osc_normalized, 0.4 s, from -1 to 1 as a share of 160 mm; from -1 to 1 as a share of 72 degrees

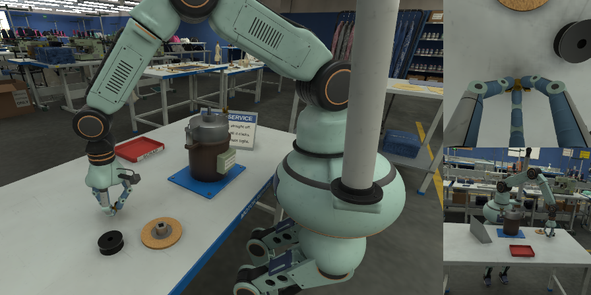R 455 277 32, 0 0 -100, 48 87 0, 13, tips 0 -14 145, 13 8 145, -14 7 145. Base. Camera 18 650 467, 29 -85 -44, -94 -34 3

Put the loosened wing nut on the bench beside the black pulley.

[0.003, -0.002, -0.082, 0.000, 0.000, 0.000, 1.00, 0.000, -0.027, 0.013, 0.027, 0.021, 0.023, -0.024, 0.019, 0.019, 0.000, 0.000, 0.000]
